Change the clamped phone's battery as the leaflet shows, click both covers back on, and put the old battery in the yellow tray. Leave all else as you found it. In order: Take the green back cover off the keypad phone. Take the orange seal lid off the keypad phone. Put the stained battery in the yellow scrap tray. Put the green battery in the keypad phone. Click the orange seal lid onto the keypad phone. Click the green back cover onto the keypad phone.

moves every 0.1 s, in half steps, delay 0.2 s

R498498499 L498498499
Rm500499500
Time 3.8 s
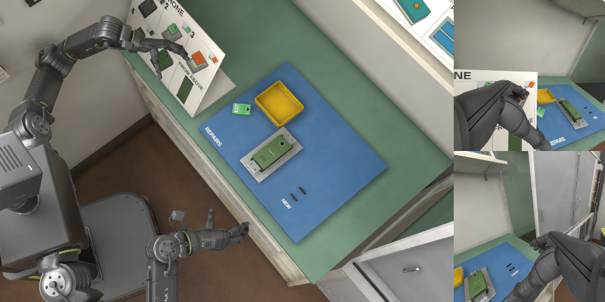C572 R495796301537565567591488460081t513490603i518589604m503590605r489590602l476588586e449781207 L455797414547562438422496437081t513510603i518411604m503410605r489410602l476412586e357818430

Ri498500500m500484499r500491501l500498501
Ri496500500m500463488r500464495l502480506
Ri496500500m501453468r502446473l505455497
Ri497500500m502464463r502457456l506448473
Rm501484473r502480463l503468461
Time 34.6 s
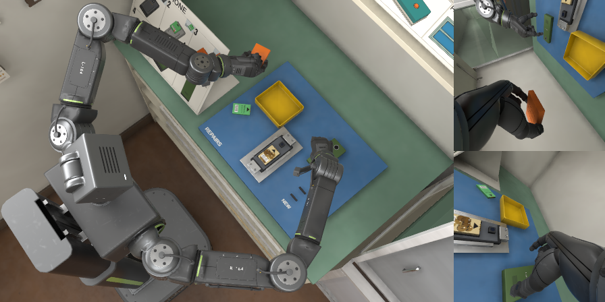C572 R560838360503600508503492600048t513498604i513580605m505536562r491534555l482533549e530793266 L517797420548542577415500553027t513487605i513432605m506462553r491464547l482465543e409760426

R419408579583492528500e495526488
R429390572589504532500e495534490
R451380558587518536500e492538485
R477384539582534540500e491542482
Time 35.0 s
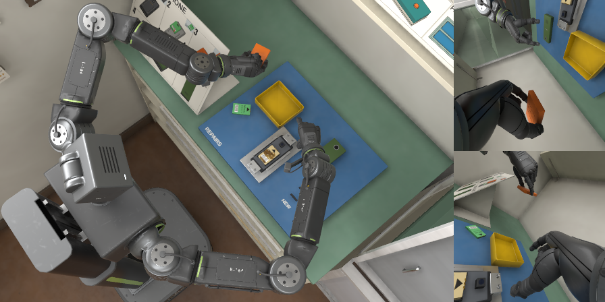C572 R547826374489589545499455589047t513498604i513580605m505536562r491534555l482533549e529796264 L517797420548542577415500553027t513487605i513432605m506462553r491464547l482465543e409760426

R504402520568550544500e490542484
R527436502547562550500e489542482
R536476486523566555500e487542481
R534522473499562558500e487540481
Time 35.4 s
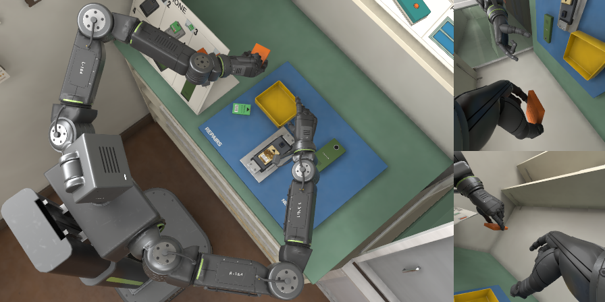C572 R544807382485558580527424559047t513498604i513580605m505536562r491534555l482533549e528801261 L517797420548542577415500553027t513487605i513432605m506462553r491464547l482465543e409760426

R516564463475554559500e487536481
R491594455457540558500e487534481
R462610448445526556500e487530481
R436612444440510552500e488524479
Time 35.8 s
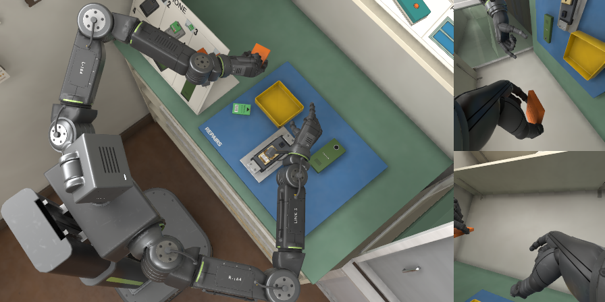C572 R549810378496555584567439543047t513498604i513580605m505536562r491534555l482533549e526807258 L517797420548542577415500553027t513487605i513432605m506462553r491464547l482465543e409760426

R419602443440496546500e490518484
R412586445444488539500e492514487
R417568449452482533500e494510492
R431548460463482524500e495508494
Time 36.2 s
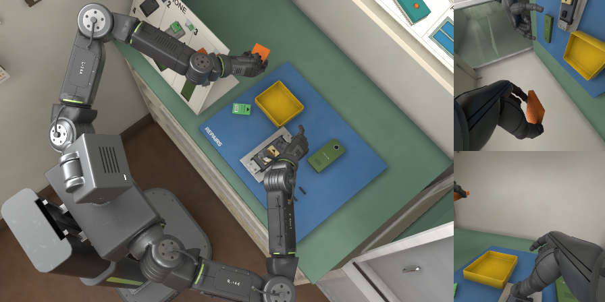C572 R539828369482575563582476552047t513498604i513580605m505536562r491534555l482533549e524811254 L517797420548542577415500553027t513487605i513432605m506462553r491464547l482465543e409760426

R453528471476486518500e497504495
hold
R488504492
hold
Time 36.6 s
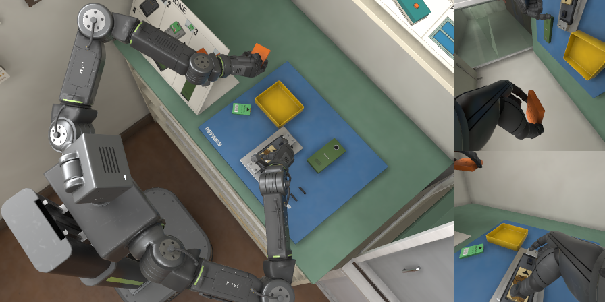C572 R529836362467582546579498561047t513498604i513580605m505536562r491534555l482533549e523813253 L517797420548542577415500553027t513487605i513432605m506462553r491464547l482465543e409760426

hold
hold
R498512499
R498526499
R498550499498500499500
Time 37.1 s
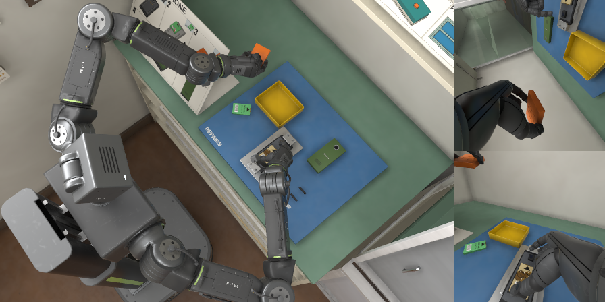C572 R528837362465583544579500562047t513498604i513580605m505536562r491534555l482533549e523813252 L517797420548542577415500553027t513487605i513432605m506462553r491464547l482465543e409760426

R498564499t500503500i500497500l501499501
R498560499t500505500i500495500
R498546499t500505500
Rt500504500i500495500
